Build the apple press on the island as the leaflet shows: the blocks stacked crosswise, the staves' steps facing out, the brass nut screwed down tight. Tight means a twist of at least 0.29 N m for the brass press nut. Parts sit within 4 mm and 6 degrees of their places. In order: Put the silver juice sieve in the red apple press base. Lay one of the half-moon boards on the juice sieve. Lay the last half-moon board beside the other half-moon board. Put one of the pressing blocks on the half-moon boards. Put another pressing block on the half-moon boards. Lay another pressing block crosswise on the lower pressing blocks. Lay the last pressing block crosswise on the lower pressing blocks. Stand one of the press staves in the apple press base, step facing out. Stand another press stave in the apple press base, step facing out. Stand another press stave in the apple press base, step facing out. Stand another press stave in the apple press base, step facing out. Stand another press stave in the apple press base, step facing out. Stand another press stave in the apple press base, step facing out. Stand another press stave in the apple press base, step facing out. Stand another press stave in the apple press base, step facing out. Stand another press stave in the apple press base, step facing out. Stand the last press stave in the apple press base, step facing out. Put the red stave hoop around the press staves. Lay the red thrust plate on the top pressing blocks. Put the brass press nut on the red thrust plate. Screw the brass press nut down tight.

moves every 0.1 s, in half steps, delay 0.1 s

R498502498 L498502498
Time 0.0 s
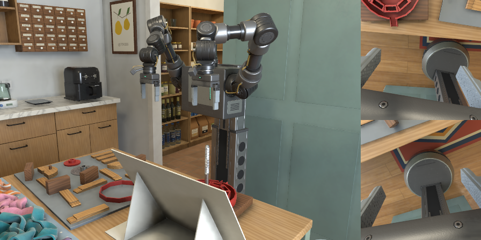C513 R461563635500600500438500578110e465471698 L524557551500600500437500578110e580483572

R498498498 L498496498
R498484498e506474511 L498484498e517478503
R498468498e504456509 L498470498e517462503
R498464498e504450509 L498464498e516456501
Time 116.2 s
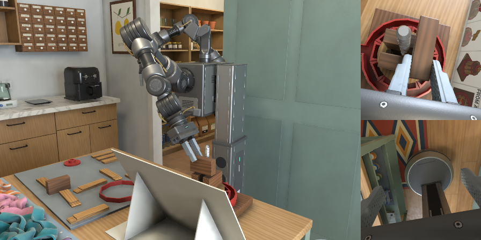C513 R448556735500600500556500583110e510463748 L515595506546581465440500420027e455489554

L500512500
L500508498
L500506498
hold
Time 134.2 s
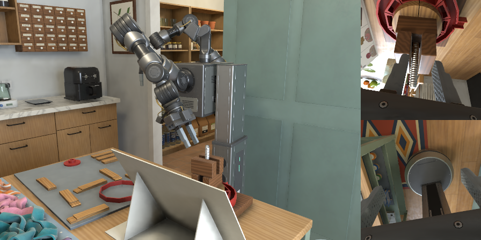C513 R448556735500600500556500583110e510463748 L510587521543585470569490571034e443484566

L407536517528532498500
L407538517528532498500
L409536516529530500500
L409536516529532500500
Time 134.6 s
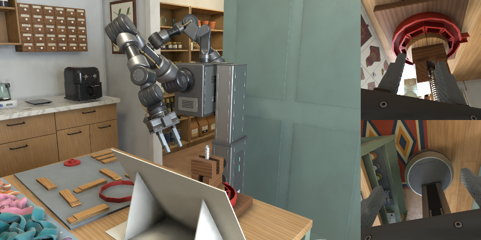C513 R448556735500600500556500583110e510463748 L492592524540589477582477552043e438484570

L410536518527532501500
L410536518525532501500
L407536517525532503500e484496520
L407536517527534503500e485498517
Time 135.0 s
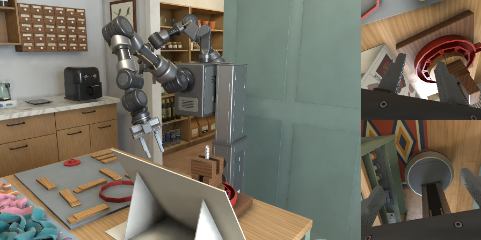C513 R449556735500600500556500583110e510463748 L475599528535592486591470528043e434486572

L409536516526534505500e489498515
L410536518526534505500
L410534518524534507500
L407534517524534507500
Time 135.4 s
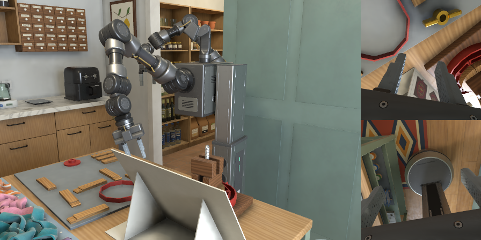C513 R448556735500600500556500583110e510463748 L457605532531595494595469501043e431489572

L407536517524534507500
L409536516524534507500
L409536516522534510500
L407536517520534510500e487512505
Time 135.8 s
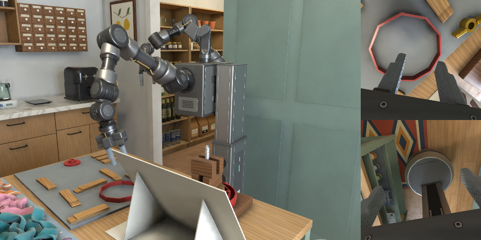C513 R448556735500600500556501583110e510463748 L439611536526596503594476475043e429494570

L408534519520534510500e485516505
L410534518520534510500e486518503
L417532515518530511500e490516500
L425530513516528511500
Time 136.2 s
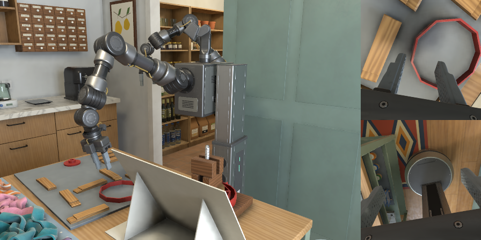C513 R448556735500600500556501583110e510463748 L422617540522597511586487451043e426501568

L439526510514522509500
L451520508512518508500
L464514505507512507500
L476510503505508503500
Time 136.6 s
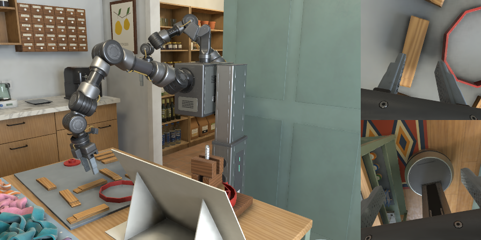C513 R448556735500600500556500583110e510463748 L410622542518597518577497437043e424508566

hold
L494506499
hold
hold
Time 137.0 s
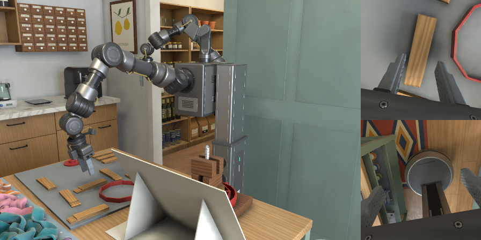C513 R448556735500600500556500583110e510463748 L407623543518597519575500434043e424509565

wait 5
L498510498
L498516498
L500526500
L500534500
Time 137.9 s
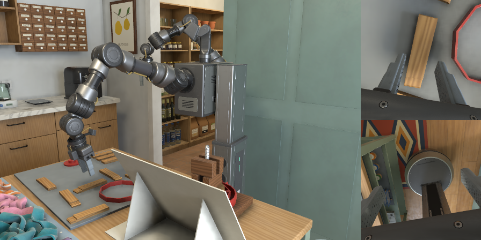C513 R448556735500600500556500583110e510463748 L407623543517597519575500434043e424510565

L500542502500500502500
L500546502
L500546502
L500542502
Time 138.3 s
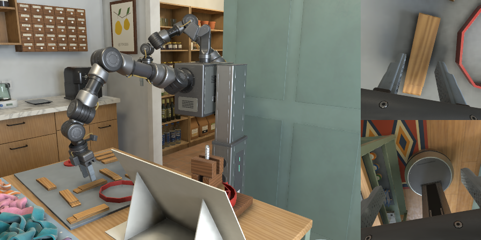C513 R448556735500600500556500583110e510463748 L408630544517597519575500434043e424515563

L500534502
L500526500
L498518498
L498512498
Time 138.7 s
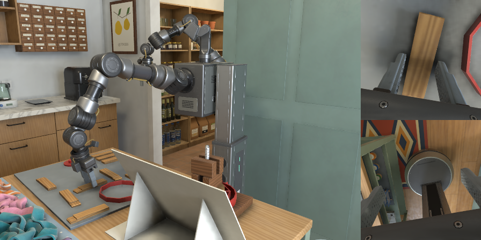C513 R448556735500600500556500583110e510463748 L408636545517597519575500434043e423519562

hold
hold
hold
L498506498500502500460
L498506498500502500460
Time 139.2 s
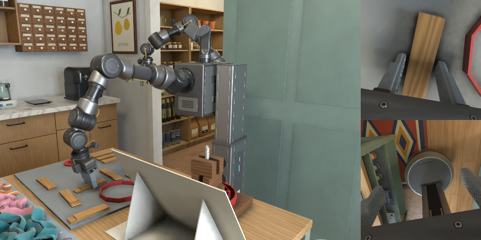C513 R448556735500600500556500583110e510463748 L408637545516597519575500434043e423520562

L498506498502500500460
L495504497502500500466
hold
hold
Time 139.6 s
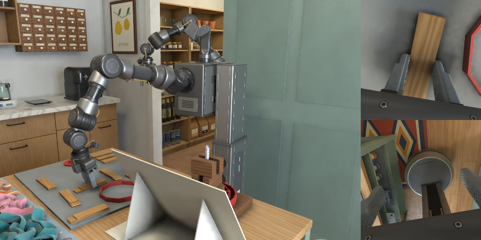C513 R448556735500600500556500583110e510463748 L408637545516597520575501434033e423520561

L498506498
hold
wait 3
L498502498
L498496498
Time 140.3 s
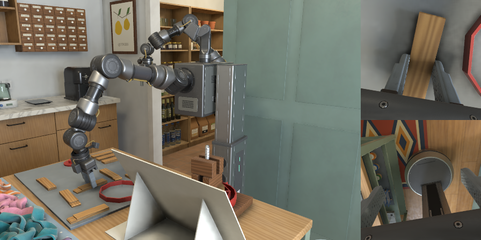C513 R448556735500600500556500583110e510463748 L408637545516597520575501434033e423520561

L496484499
L495474497
L498456498
L498442498500500498500
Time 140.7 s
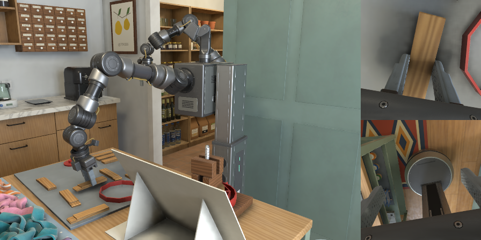C513 R448556735500600500556500583110e510463748 L408634545516597520575501434033e424517562

L498422498e504412542
L498410498e509406545
L497396496e520398547
L497390496e529396545
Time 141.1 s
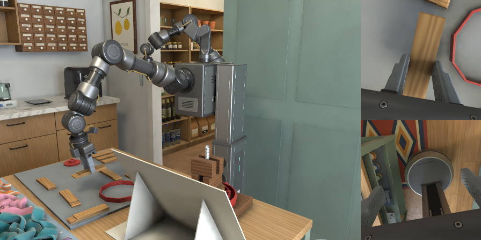C513 R448556735500600500556500583110e510463748 L408619545517597519575500434033e424505567

L497386496e534396548
L500386498e538402547
L499394496e540410547
L498406498e537422543
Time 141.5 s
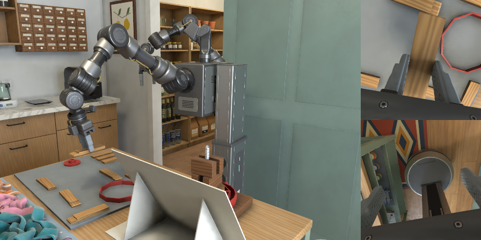C513 R448556735500600500556500583110e510463748 L408596545517597519575500434033e430489573

L497424496e535434540
L497442496e529446535
L497462496e522458530
L495476497
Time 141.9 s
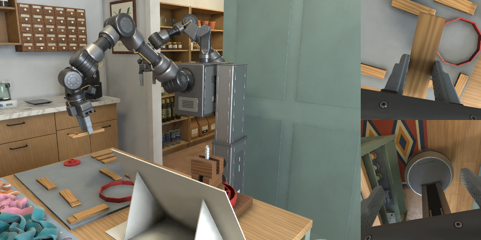C513 R449556735500600500556500583110e510463748 L409579545517597519575500434033e435480577

L497492496
hold
hold
hold
B499500502
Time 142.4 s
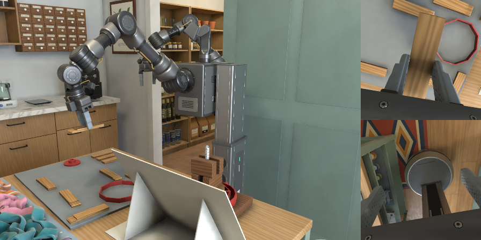C513 R448556735500600500556500583110e510463748 L408576545517597519575500434033e437479578

B496500509
B492500519
L501502494 B488500530
R500500492 L502502491 B484499540
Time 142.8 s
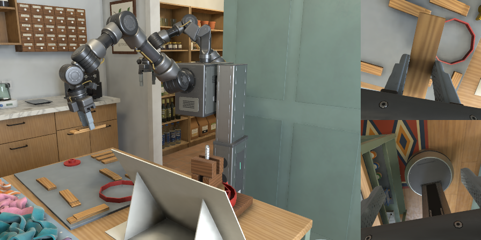C513 R448556733500600499554501584110e509463746 L412576541517597519576500435033e440479574

L502502491 B480499550
B477499557
R499500496 B474498564
L501502496 B471498571
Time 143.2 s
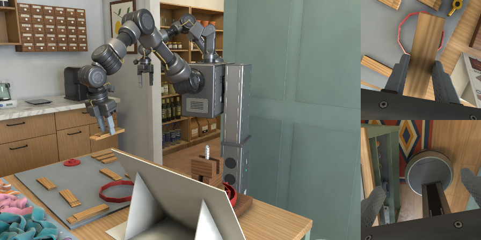C513 R447556712500600500539500592110e505463734 L444576517513597522586500448033e470479552

B469498574
L501502496 B467498578
B466497582
B466497583
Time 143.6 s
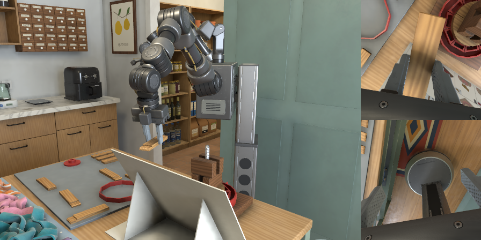C513 R452556686500600500521500598110e504463723 L486577494509596525594500466033e499478537

B466497582
B467497578
B468497577
B470497572
